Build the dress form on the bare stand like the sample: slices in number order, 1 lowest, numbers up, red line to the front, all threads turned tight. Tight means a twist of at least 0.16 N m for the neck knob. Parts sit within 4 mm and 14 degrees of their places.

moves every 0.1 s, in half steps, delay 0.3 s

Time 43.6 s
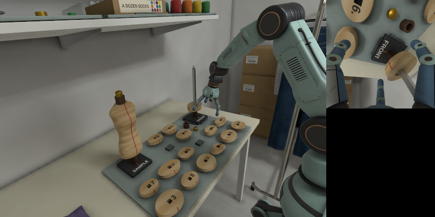C525 R556612477478595521430470564136t500424647i565538648m434538648e598502400

R459502402497502499500m498501499
R459502402t500499500
R458502400
R459500402
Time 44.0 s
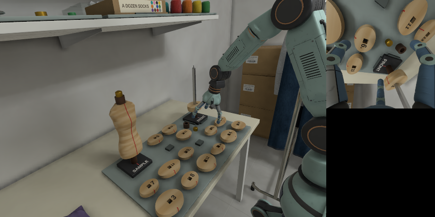C525 R550612457479595521430470565138t500423647i567538647m433538647e599498390

R458500400497502499500
R458502400
R458502400498502501500
R458502400498502501500
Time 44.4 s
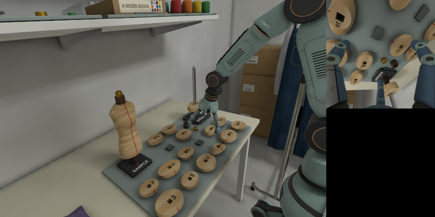C525 R539612433480596521431471566139t500422647i567539647m433539647e602494380

R459502402
R459500402498502501500
R458502400
R458504400497502499500
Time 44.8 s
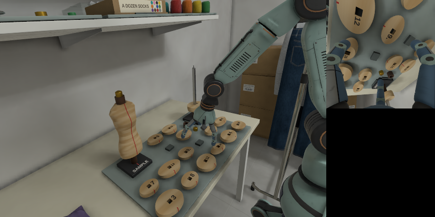C525 R530613411480596521432471567139t500422647i567539647m433539647e601493377

R458504400
R458506400498502501500
R459512404
R459516402
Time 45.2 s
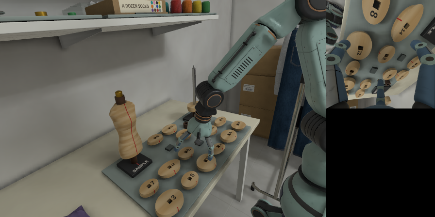C525 R520613389481596521432472568139t500422647i567539647m433539647e596494374

R459520402497502499500
R459524402
R459526404498502501500
R461530408
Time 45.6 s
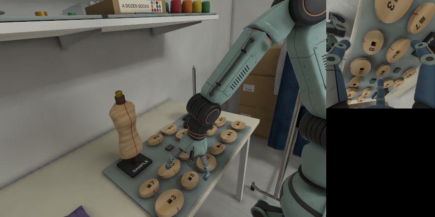C525 R513616370481596520433472569139t500422647i567539647m433539647e588496371

R465530415
R476524439498500501500
R485516463
R492506484498500501500
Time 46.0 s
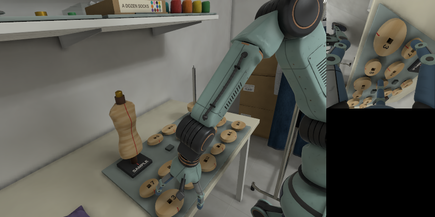C525 R503623347482596520434473570139t500422647i567539647m433539647e572504360

hold
hold
hold
R498516501497500499500
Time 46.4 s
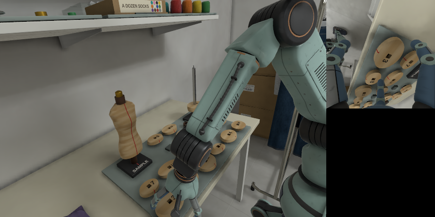C525 R501625342482596520434473570139t500422647i567539647m433539647e569506357

R496530499497500497500
R497536499
R499536498
R500532500
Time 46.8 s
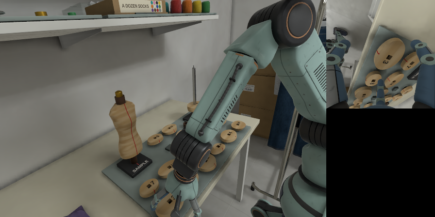C525 R500628342483597518434475571139t500422647i567539647m433539647e567507357

R500524500t500507500i495497500m505497500
R500514500t500513500i490494500m510494500
R500506500i490494500m510494500
Rt500507500i501501500m498501500
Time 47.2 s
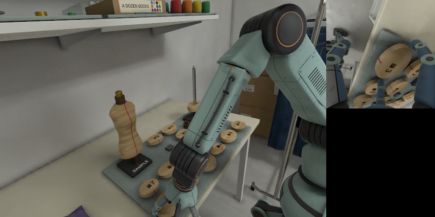C525 R500634342483597518434475571139t500422647i567538647m433539647e564510356

R500504500t500496501i497499501m503499501
Rt500497501i491496502m509496502
Rt500502501i486493502m515493502
R500498500t500505501i486493502m515493502
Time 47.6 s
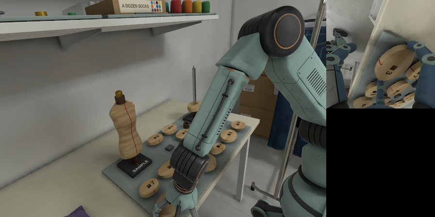C525 R500636342483597518434475571124t500434647i562535647m437535647e562511356

R500498500i486494502m514494502
R500498500
R500494500
R500486500
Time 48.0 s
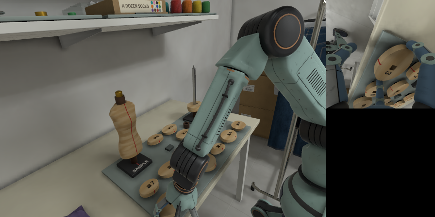C525 R500636342483597518434475571118t500436648i561531647m439531647e562511356

R500480500
R500476500
R500478500
R500486500
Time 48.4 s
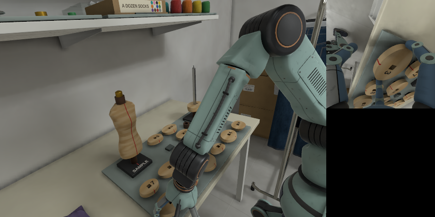C525 R500634342483597518434475571118t500436649i561530647m439530647e563510356

hold
hold
hold
hold
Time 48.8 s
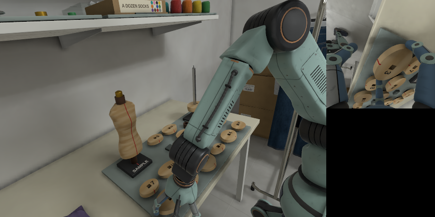C525 R500630342483597518434475571118t500436649i561530647m439530647e566508357

R501476504
R504452511
R512440538500498500500
R520434567
R524436585500498500500
R527442588
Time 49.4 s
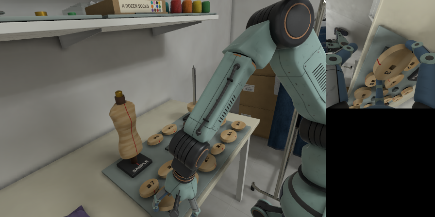C525 R501623344483597518434475571117t500436649i561530647m439530647e572504360

R527444588502498499500
R528444590
R529444592503498501500
R529444592
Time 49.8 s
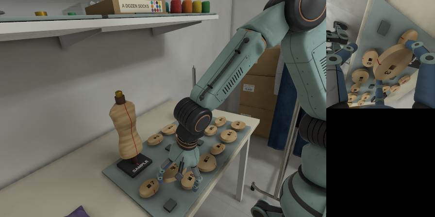C525 R506611360482597517433475570117t500436649i561530647m439530647e583498367

R526444591502498499500
R525444589502498499500
R528444590
R528446590502498499500
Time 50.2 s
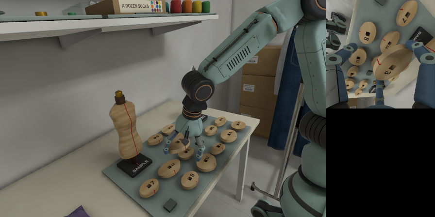C525 R513597382481597518432474568117t500436649i561530647m439530647e601493373

R526446591503498501500
R526444591503498501500
R528444590
R528444590502498499500
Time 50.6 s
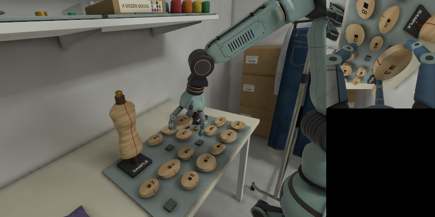C525 R519585402481596518430473567117t500436649i561530647m439530647e610491373

R526444591
R527444592503498501500
R528446590
R528446590502498499500
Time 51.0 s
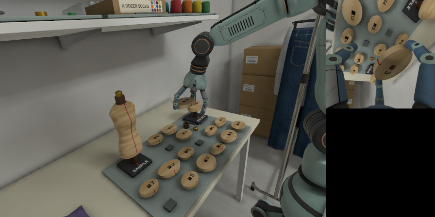C525 R525572422480596518430473566117t500436649i561530647m439530647e612491372

R526446591502498499500
R526446591503498501500
R529448592
R529452592
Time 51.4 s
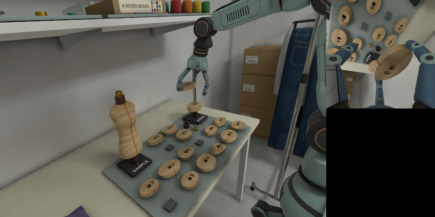C525 R532560442479596518428472564117t500436649i561530647m439530647e608492374

R527462592502498499500
R527472594
R528486590503500501500
R528496590503500501500
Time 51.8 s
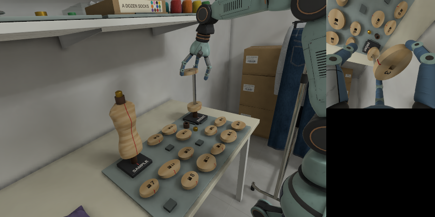C525 R537550460478596518428471563117t500436649i561530647m439530647e604494380

R527504586
R525508582
R518508563
R513506542
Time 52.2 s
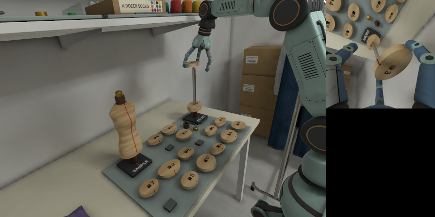C525 R544546482478596519427471562117t500436649i561530647m439530647e598501398

R507502519
hold
hold
hold
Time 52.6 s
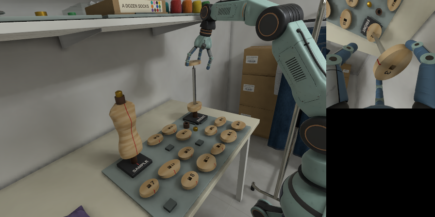C525 R548548495478596519427471562117t500436649i561530647m439530647e597506406

R500500500
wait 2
R500512500
R500524500
R500530500
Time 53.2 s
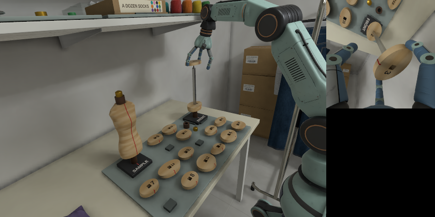C525 R548548495478596519427471562117t500436649i561530647m439530647e597506406

R499534498
R500540500
R500546500
R500562500
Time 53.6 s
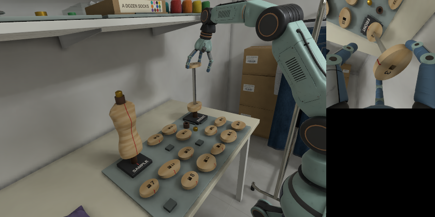C525 R548553495478596519427471562117t500436649i561530647m439530647e597505404

R500580500
R500592500
R500596500
R500596500
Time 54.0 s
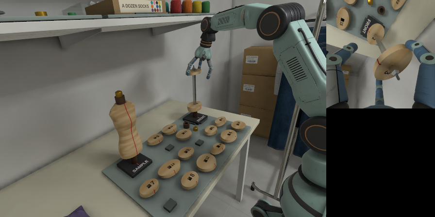C525 R548565495478596519427471562117t500436649i561530647m439530647e597505404

R500596500
R500596500
R500594500
R500582500
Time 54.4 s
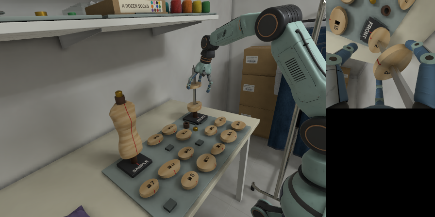C525 R548587495478596519427471562117t500436649i561530647m439530647e595507407

R500568500i487496502m513496502
R500546500t500497500i492499502m508499502
R500528500t500490499i501504501m499504501
R499512498t500486498i507508499m493508499
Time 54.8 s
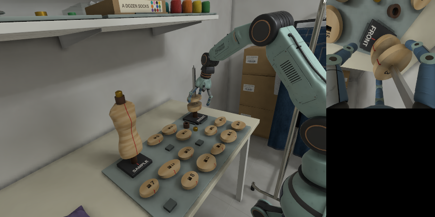C525 R548606495478596519427471562117t500436649i561530647m439530647e593511411

Ri507508499m493508499
R500500500i505507499m495507499
Rm499504500
Ri500501500m500501500
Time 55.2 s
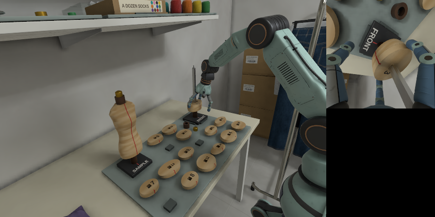C525 R548612495478596519427471562133t500425647i565535647m435535647e592512413

R502500499i499500500
R508498493500498500500
R520496480
R541492460499500498500
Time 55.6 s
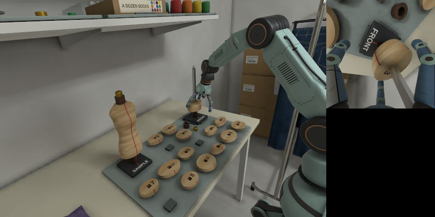C525 R548612495478596519427471562142t500422647i569539647m432540647e593512413

R557490439499498496500t500502501i498499501m502499501
R562492425496498495500t500506501i493496502m507496502
R560498413494498494500t500501500i499499500m501500500
R554502406494496494500t500503501i496497501m504498501
